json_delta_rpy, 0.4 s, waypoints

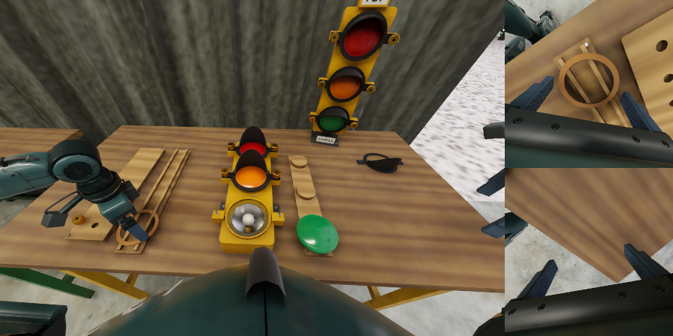R 320 -449 1022, -1 1 -100, 79 -61 -1, 110. L 321 326 898, 0 0 -100, 67 74 -1, 110. Base. Head 3 44. Camera 111 4 1308, 72 4 -69, 5 -100 0

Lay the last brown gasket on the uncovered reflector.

{"right": {"position": {"x": -0.1, "y": 0.0, "z": 0.0}, "rotation": {"roll": 0.0, "pitch": -0.1, "yaw": 0.0}}, "left": {"position": {"x": -1.0, "y": 0.8, "z": -17.5}}, "head": {"pan": 0.0, "tilt": -0.1}}
